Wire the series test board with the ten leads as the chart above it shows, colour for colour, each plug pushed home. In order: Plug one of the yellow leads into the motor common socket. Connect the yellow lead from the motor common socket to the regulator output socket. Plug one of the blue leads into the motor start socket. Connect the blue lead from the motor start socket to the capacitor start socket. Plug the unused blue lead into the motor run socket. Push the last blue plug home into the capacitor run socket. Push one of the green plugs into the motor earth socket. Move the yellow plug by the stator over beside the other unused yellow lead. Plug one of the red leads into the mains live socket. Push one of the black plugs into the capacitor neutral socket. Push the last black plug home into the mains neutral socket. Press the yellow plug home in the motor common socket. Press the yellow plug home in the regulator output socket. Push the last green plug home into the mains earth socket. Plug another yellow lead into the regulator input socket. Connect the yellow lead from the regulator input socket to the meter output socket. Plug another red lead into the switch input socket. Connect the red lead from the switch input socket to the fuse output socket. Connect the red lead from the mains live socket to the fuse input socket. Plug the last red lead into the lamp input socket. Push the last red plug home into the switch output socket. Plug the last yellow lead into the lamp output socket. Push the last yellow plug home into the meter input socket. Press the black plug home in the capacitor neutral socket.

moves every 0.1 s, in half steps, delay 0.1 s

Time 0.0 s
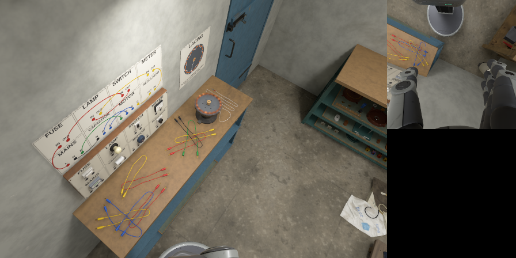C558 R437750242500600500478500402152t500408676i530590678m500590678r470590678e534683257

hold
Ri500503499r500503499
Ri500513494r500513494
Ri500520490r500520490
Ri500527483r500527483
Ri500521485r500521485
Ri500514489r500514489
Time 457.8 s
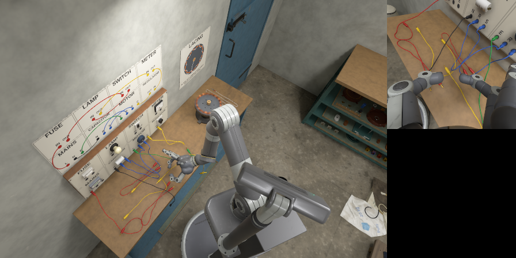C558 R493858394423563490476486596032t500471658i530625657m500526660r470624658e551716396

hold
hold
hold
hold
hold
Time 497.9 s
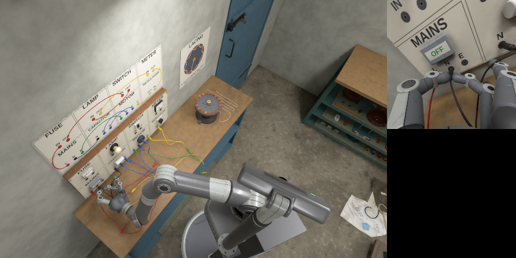C558 R400861364417506555550553569004t500484660i530593677m500512662r470594677e493767348

R487498511496496495500t500511493i500501500m500484490r500501499
R484498515496496495500t500513492m500481489
R484498513496496495500t500515491i500501500m500479487
R481496516496496495500t500516490m500476485
R483498517t500517489m500474483
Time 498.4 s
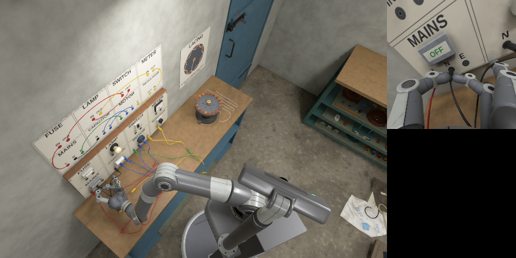C558 R398861365416511553550553569005t500484659i530595676m500512661r470594676e493764349

Rt500518488m500472481
R487498511500500500500t500518489
R487498511
hold
hold
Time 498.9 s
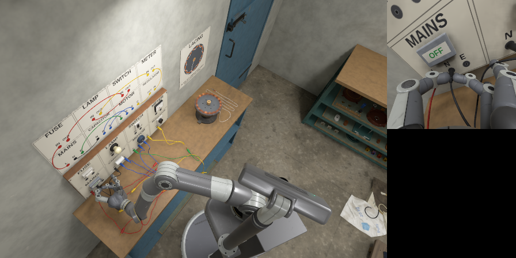C558 R397861366415514551550553569005t500485659i530595676m500513661r470594676e494763350

R493500505t500517489i500501499m500473482r500501500
R498500501t500511493i500510495m500481488r500511495
R500500500t500502497i500523486m500496496r500520489
R502500499t500496499i500522487m500504498r500522487
R509502494499500498500t500496499i500516489m500505499r500517488
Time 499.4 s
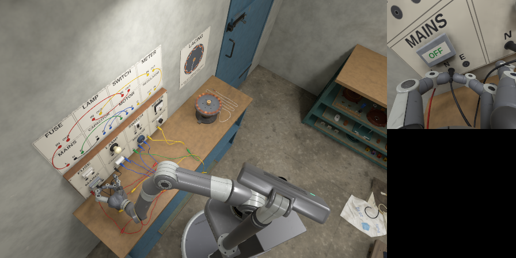C558 R397861366415513551550553569005t500484658i530610668m500513661r470609669e494763350

R518506491499498498500t500495500i500510492m500505500r500512490
R514504492t500498500i500505495r500507494e500494496
Rm500501500e500496494
Ri500505496m500499500
R501500502i500503497m500499500
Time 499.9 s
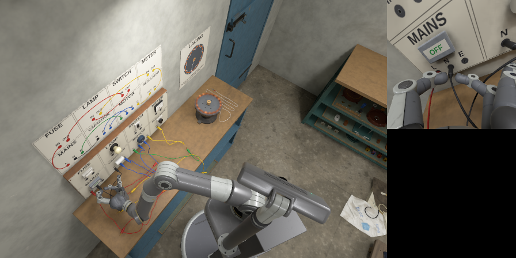C558 R399862364415514550550553569014t500480658i530620661m500518660r470625657e494762350

Ri500505496
Rt500504500i500502498m500496500
Rt500505500m500495500
Rm500495500
Rt500504500m500495500
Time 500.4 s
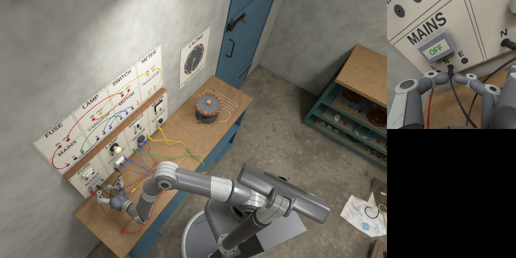C558 R399862364415514551550553569007t500484658i530624657m500513660r470625657e494762350

Rt500504500m500495500
Rt500504500m500495500
Rt500499500m500495500
Rt500503498i500499501m500494497r500499501
Rt500509494i500494505m500485490r500496504
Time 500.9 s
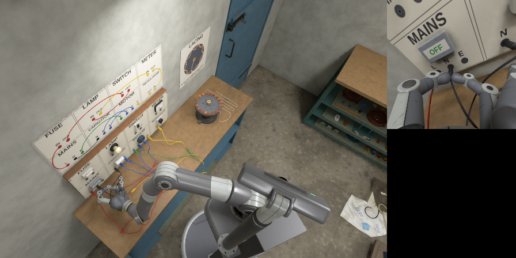C558 R400862364415514551550553569000t500486659i530624657m500509661r470625657e494762350

R493500505t500515491i500493506m500478484r500493506
R487500510t500517490i500492506m500475482r500491507
R482498515i500492506r500491507
R479498519i500492506r500494505
R478498520i500492505m500475482r500497502
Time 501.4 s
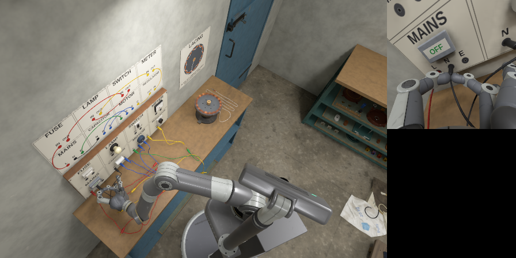C558 R399862364415514550550553569000t500486658i530614665m500509660r470610669e494762350

Ri500492505
R480498521500502500500i500492505r500498501
Ri500492505r500497502
R486498514i500492505r500496502
hold
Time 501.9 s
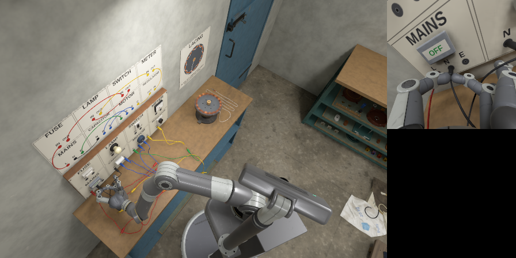C558 R398862365415515550550553569000t500486658i530602673m500509660r470607671e494762350

hold
Ri500499500r500496502
hold
R488500513t500514491i500503498m500477485r500498501
R490500513t500506495i500513492m500489492r500510494
R493500509t500497499i500521487m500504498r500516490
R498498505t500494501i500520486m500509501r500516489
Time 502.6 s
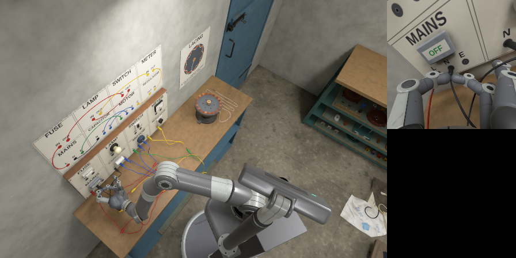C558 R398862365415515550550553569000t500486658i530602673m500509660r470603672e494762350

R503498501t500493502i500514489m500511502r500512491
R507500495t500494501m500507502r500509492
R510498492t500497500i500505496
R513496490t500499500i500505496r500503497
R520492486i500505496r500503497
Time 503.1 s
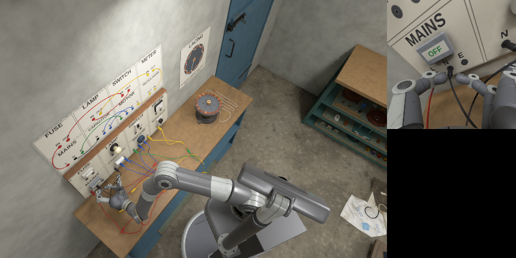C558 R399862365415515551550553569017t500479658i530620661m500519660r470621660e494762350

R532488477r500503497
R543486466t500501500r500503497
R553486460r500503497
R562488456500500500500r500503497e502478482
R568488454501500497500
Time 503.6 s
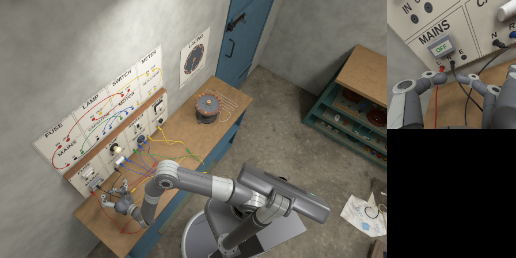C558 R409859357415515550550553569017t500479658i530625657m500519660r470619662e495757349

R572488459505498491500r500503497
R571486472507496484500r500503497
R567484484508496477500r500503497
R564482494512494470500r500504496
R561482497513494467500
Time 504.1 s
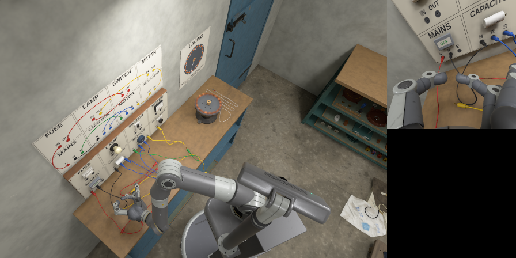C558 R429855348416523548553543573016t500479658i530625657m500519660r470616664e497746345

R558482499512494470500r500506495
R547486499508496476500
R530492499506498483500
R517496500505498490500r500505496
Rr500505496
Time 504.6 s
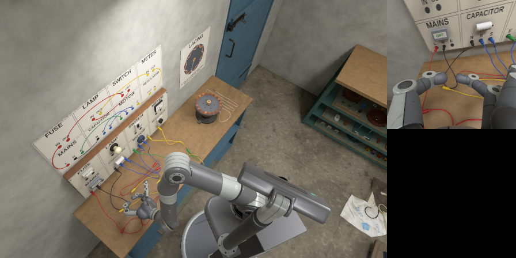C558 R442851348421539547558522579016t500479658i530625657m500519660r470618663e504731346

Rr500505496
Rr500504496
hold
hold
R506498510t500498500m500501500
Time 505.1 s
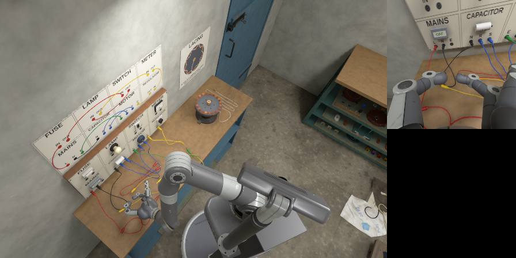C558 R443851348421540547558520579016t500479658i530625657m500519660r470623658e505730345

R513498523504500500500
R522500541508500499500
R531502557510502498500
R536500570513502499500
R541500576513502499500
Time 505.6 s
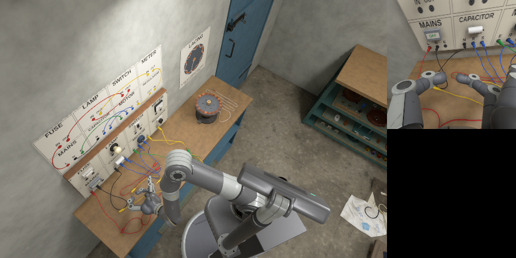C558 R448851356422538549558516580019t500478658i530625657m500520660r470624657e505730348

R541500578511500500500
R541500578509500501500
R541500578506502504500
R542500580505502507500
R541500578505500507500
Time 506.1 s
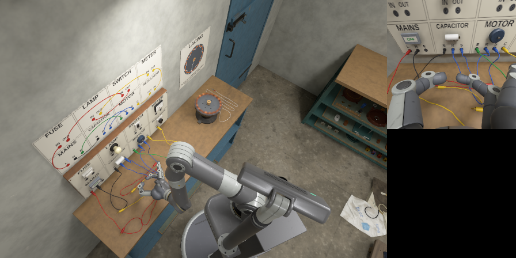C558 R459851378422533553559509581019t500477658i530625657m500520660r470624657e507731359

R541500578504500505500
R541502578504502505500
R542502580505502507500e512520547
R541500578505500507500
R541500578504500505500
